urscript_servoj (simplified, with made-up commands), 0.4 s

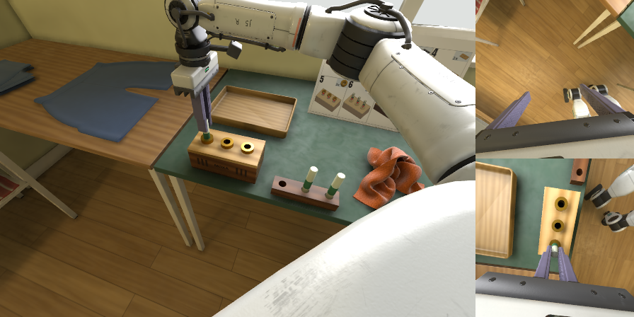R joints 95 28 -89 71 -87 94 1, 565 -185 938, 0 0 -100, -66 75 0, 17. L joints 107 64 -87 112 104 -104 50, 399 300 1013, 0 0 -100, 0 -100 0, 128. Torso joints 324. Base. Head -30 48. Camera 138 -40 1291, 58 -34 -74, -50 -87 0
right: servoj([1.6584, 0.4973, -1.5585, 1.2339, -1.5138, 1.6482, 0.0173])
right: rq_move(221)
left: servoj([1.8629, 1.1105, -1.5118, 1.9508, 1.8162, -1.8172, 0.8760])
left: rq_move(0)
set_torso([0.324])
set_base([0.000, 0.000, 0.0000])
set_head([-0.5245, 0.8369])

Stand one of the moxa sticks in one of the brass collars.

right: servoj([1.6531, 0.4965, -1.5615, 1.2331, -1.5177, 1.6436, 0.0168])
right: rq_move(233)
left: servoj([1.8628, 1.1096, -1.5120, 1.9499, 1.8161, -1.8173, 0.8759])
